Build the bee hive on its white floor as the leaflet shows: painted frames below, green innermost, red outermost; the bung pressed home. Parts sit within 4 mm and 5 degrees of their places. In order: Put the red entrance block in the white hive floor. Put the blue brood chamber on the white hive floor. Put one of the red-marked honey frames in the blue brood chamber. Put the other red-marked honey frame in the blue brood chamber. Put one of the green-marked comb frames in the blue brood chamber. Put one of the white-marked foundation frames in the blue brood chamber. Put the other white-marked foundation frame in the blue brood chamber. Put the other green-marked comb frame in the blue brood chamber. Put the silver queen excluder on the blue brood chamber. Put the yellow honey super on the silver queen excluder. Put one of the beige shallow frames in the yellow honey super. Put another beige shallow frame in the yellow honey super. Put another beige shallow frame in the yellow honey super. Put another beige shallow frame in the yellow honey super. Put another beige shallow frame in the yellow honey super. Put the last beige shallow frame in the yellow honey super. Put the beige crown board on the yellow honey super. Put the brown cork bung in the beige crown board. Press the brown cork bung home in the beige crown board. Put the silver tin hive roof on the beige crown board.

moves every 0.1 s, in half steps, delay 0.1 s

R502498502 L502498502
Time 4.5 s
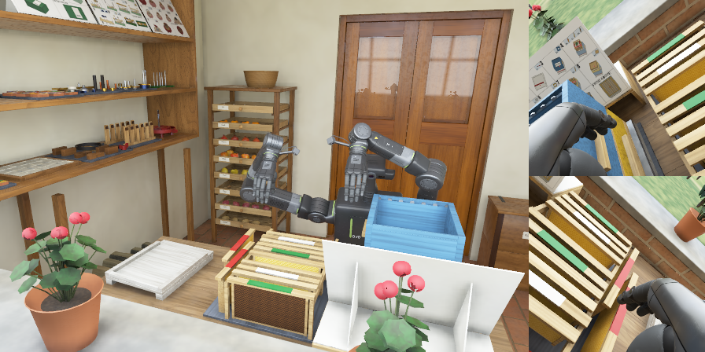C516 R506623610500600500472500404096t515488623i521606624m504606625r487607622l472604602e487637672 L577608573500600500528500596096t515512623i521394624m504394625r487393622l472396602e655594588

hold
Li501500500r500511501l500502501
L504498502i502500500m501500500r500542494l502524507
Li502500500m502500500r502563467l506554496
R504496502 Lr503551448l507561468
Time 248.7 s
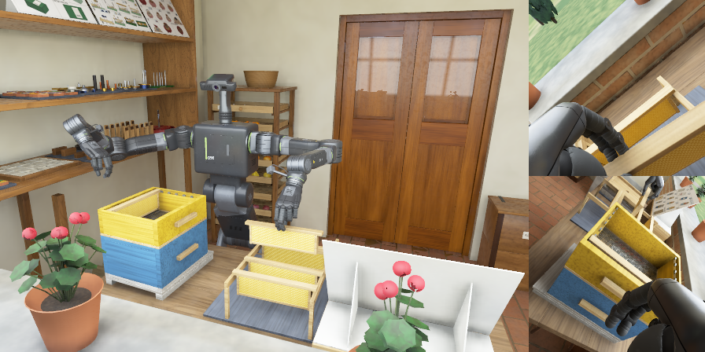C516 R335606625500600499590500457027t515525624i524568626m506568626r490540566l479539560e323596697 L513625549498600495542506590016t515469624i523438625m507438625r490457556l478458551e569582638

L407428534500532500500
L403428537500534500500
L403430537500534500500
L403428535500534500500
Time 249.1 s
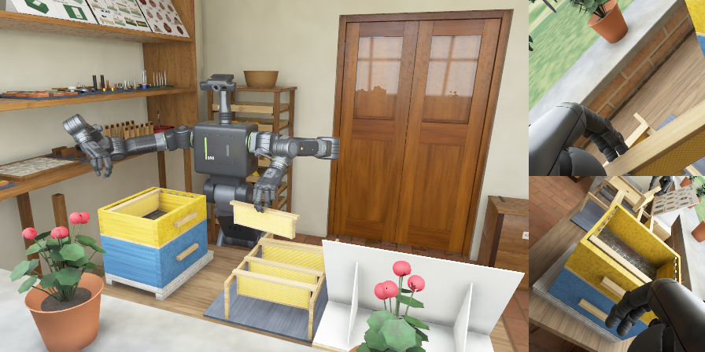C516 R335607625500600499590500457027t515525624i524568626m506568626r490540566l479539560e323596697 L495612556497600495561505579016t515469624i523438625m507438625r490457556l478458551e564578633

L405430533502534500500e458466464
L403432535502534500500
L403436535500534500500
L401448537500536500500
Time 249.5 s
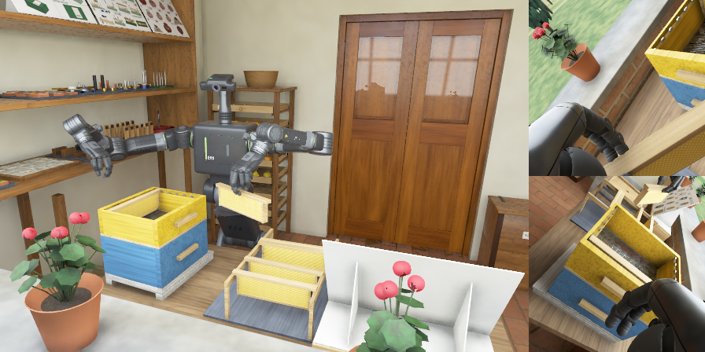C516 R335607625500600499590500457027t515525624i524568626m506568626r490540566l479539560e323596697 L476600562497600497577505563016t515469624i523438625m507438625r490457556l478458551e555572626

L396460538500538500500
L392478538500538500500
L390490538500538502500e429486462
L386496541500540502500e426488464
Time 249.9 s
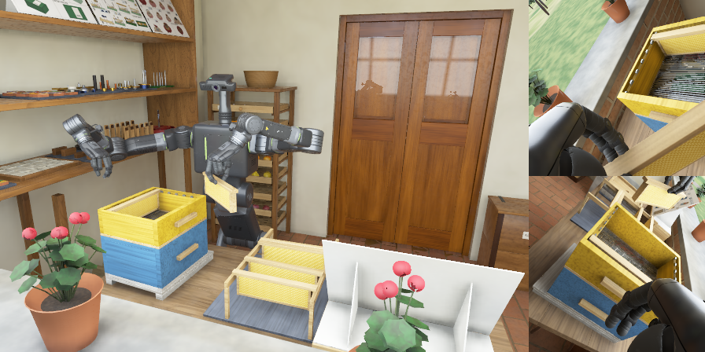C516 R335607625500600499590500457027t515525624i524568626m506568626r490540566l479539560e323596697 L456595568496600498591504542016t515469624i523438625m507438625r490457556l478458551e543569618

L386498541500540502500e418490465
L386498541500540500500e410496466
L386498541500540500500e402498469
L386498541500540500500e396502473
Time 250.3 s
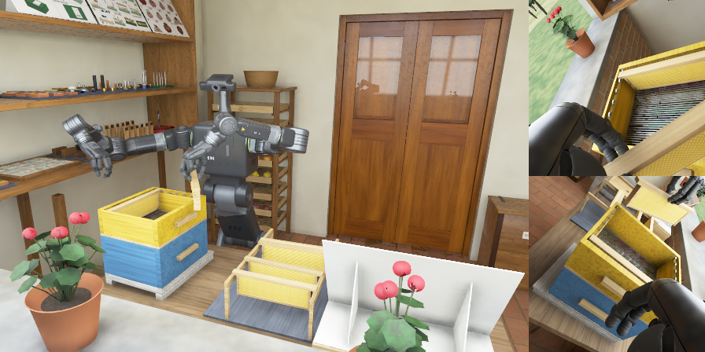C516 R334607625500600499590500457027t515525624i524568626m506568626r490540566l479539560e323596697 L433595575496600499599504516016t515469624i523438625m507438625r490457556l478458551e526567611

L386498541500540502500e391500480
L388500541500540502500
L388498541500542502500
L388498541500542500500
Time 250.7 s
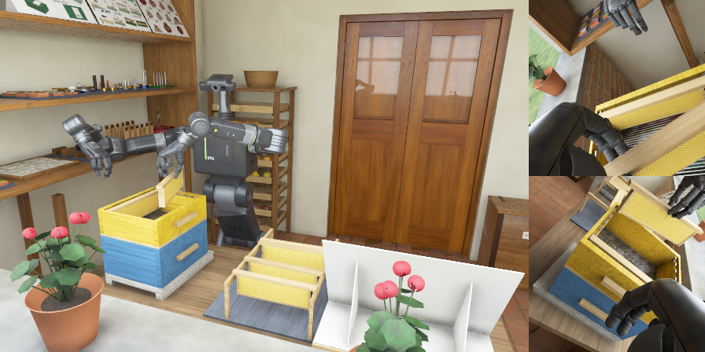C516 R334607625500600499590500457027t515525624i524568626m506568626r490540566l479539560e323596697 L410595583495600501599505489016t515469624i523438625m507438625r490457556l478458551e504568608

L392500540500538500500
L399506537498534500500e372502522
L415514532498530502500e388506526
L440532523498522502500e420512521
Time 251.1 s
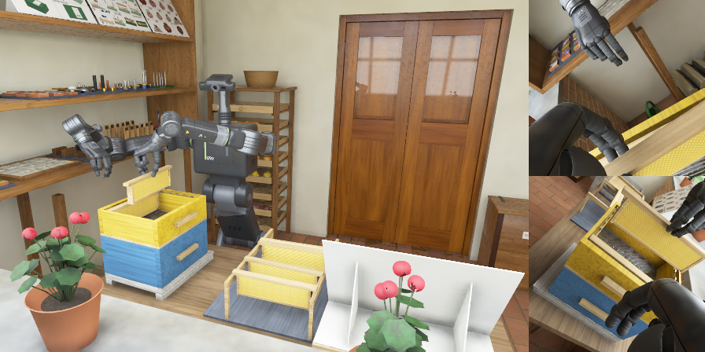C516 R334607625500600499591500457027t515525624i524568626m506568626r490540566l479539560e323596697 L390596589496600501594504465016t515469624i523438625m507438625r490457556l478458551e480569611

L467548514500514502500
L489564505500506500500
L500568502
L504564502
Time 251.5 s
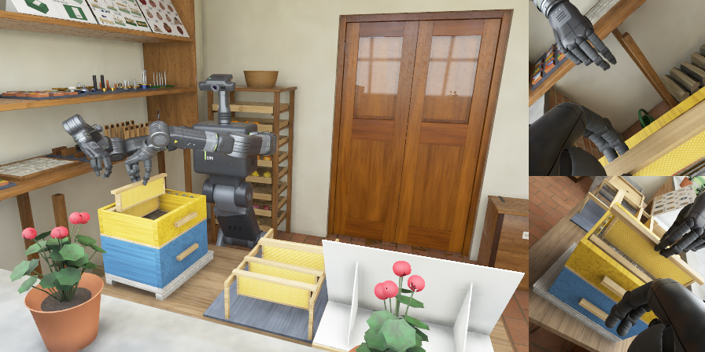C516 R334607625500600499591500457027t515525624i524568626m506568626r490540566l479539560e323596697 L385608591496600502591504459016t515469624i523438625m507438625r490457556l478458551e475575612

L504554502
L504536502
L502522504
hold
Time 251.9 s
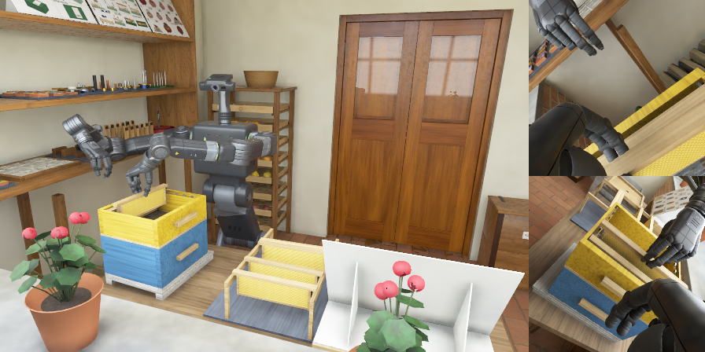C516 R334607625500600499590500457027t515525624i524568626m506568626r490540566l479539560e323596697 L385616591496600502591504459016t515469624i523438625m507438625r490457556l478458551e477580611

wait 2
L504498502
hold
L504500502
L504502500
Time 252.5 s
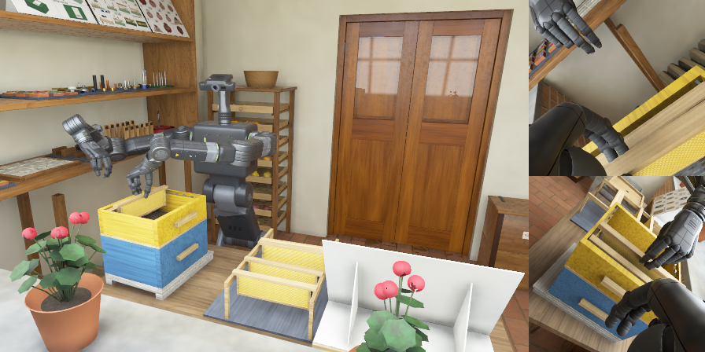C516 R334607625500600499590500457027t515525624i524568626m506568626r490540566l479539560e323596697 L385617591496600502591504459016t515469624i523438625m507438625r490457556l478458551e477581611

L506508499502500500500
L506514499
L504516500
L504514500
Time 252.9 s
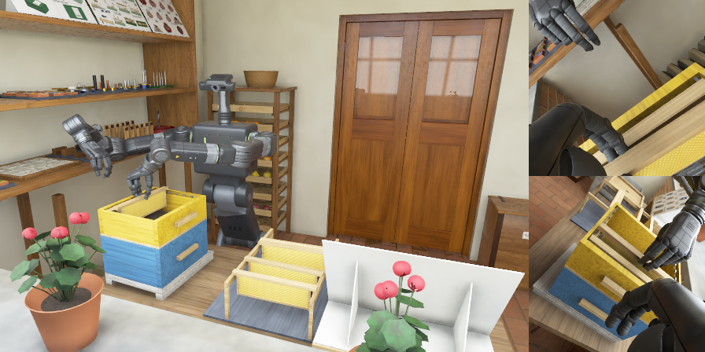C516 R334607625500600499590500457027t515525624i524568626m506568626r490540566l479539560e323596697 L386619591496600503591505459016t515469624i523438625m507438625r490457556l478458551e477582611

L504508502
hold
hold
hold
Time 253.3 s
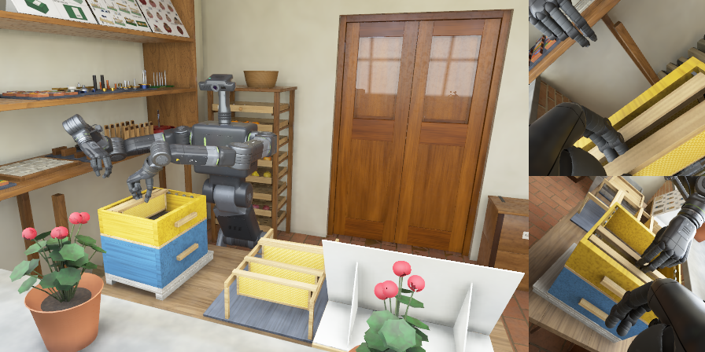C516 R334607625500600499590500457027t515525624i524568626m506568626r490540566l479539560e323596697 L386621591496600503591505459016t515469624i523438625m507438625r490457556l478458551e477583610

hold
hold
L506498503
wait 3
L504498502t502478492i499511496m499510496
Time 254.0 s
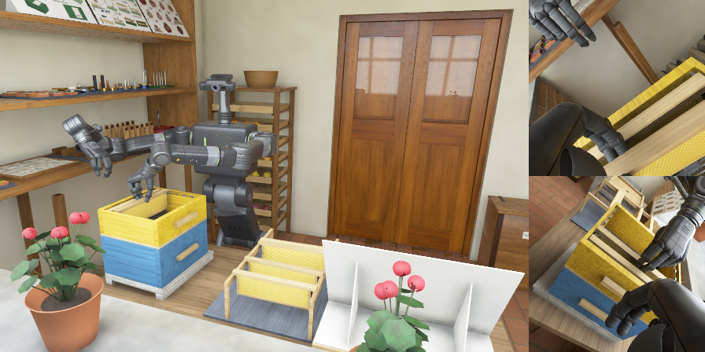C516 R334607625500600499590500457027t515525624i524568626m506568626r490540566l479539560e323596697 L386621591496600503591505459016t515469624i523438625m507438625r490457556l478458551e478583610

L504500502t501491498i500504499m500504499
L504498502t500501500i500499500m500499500
L504496502t500501500
L504492502t500502500i499498500m500499500e494488503
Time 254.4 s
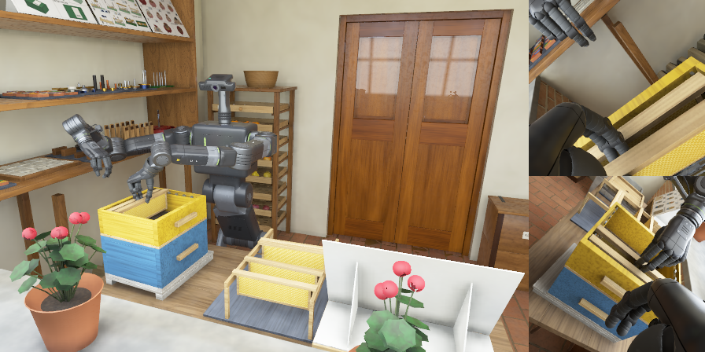C516 R334607625500600499590500457027t515525624i524568626m506568626r490540566l479539560e323596697 L386621591496600503591505459020t515471624i524436626m507436625r490457556l478458551e478583610

L504488502t500502500i500498500m500498500
L504482500t500503500i500496500m500496500
L504478502i500497500
L502466502m500498500r500501502l500501501
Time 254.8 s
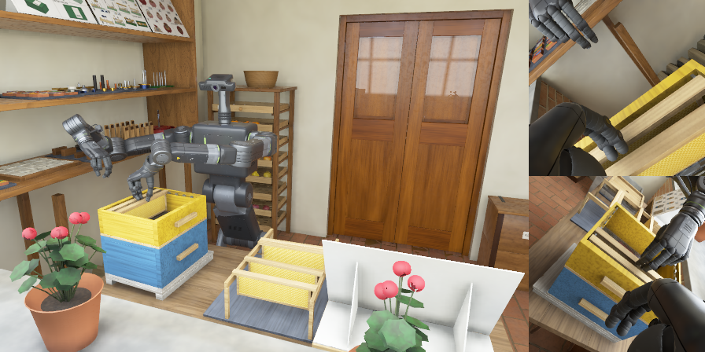C516 R334607625500600499590500457027t515525624i524568626m506568626r490540566l479539560e323596697 L386619591496600503591505459026t515474624i523433626m507433625r490457556l478458551e478581610

L502456502r500502506l501502505
L502466502r500501504l500502504
Lr500503504l500500504
Li501500500r500502504l501501504
